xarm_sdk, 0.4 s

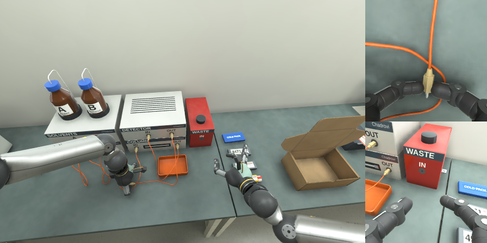R 471 -208 165, 89 21 -41, 29 -95 14, 36, tips 0 -28 145, 23 103 129, 0 26 146, -23 102 130. L 469 206 0, 1 0 -100, -100 -6 -1, 7, tips 0 15 129, 23 -99 132, 0 -10 130, -23 -99 133. Base. Camera 132 -8 799, 66 -6 -75, -10 -100 0
right.set_servo_cartesian([470.8, -208.2, 165.3, 161.1, -64.4, 34.4])
right.set_gripper_position(244)
right.move_thumb(0.0, -27.6, 144.9)
right.move_index(23.0, 102.7, 129.1)
right.move_middle(0.0, 26.3, 146.2)
right.move_ring(-23.0, 102.1, 129.7)
left.set_servo_cartesian([469.4, 205.6, 0.3, -179.6, -0.1, -86.5])
left.set_gripper_position(47)
left.move_thumb(0.0, 14.7, 128.7)
left.move_index(23.0, -99.0, 132.3)
left.move_middle(0.0, -10.0, 129.9)
left.move_ring(-23.0, -98.8, 132.7)
base.move(0.0, 0.0, 0.0)

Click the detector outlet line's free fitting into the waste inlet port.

right.set_servo_cartesian([471.0, -208.1, 165.2, 161.1, -64.4, 34.4])
right.set_gripper_position(246)
right.move_index(23.0, 103.0, 129.3)
right.move_ring(-23.0, 102.2, 129.7)
left.set_servo_cartesian([468.2, 205.5, -1.4, -180.2, 0.0, -86.5])
left.set_gripper_position(0)
left.move_thumb(0.0, 9.8, 125.6)
left.move_index(23.0, -89.6, 139.6)
left.move_middle(0.0, -3.7, 126.8)
left.move_ring(-23.0, -89.5, 139.7)
base.move(0.1, 0.0, 0.0)
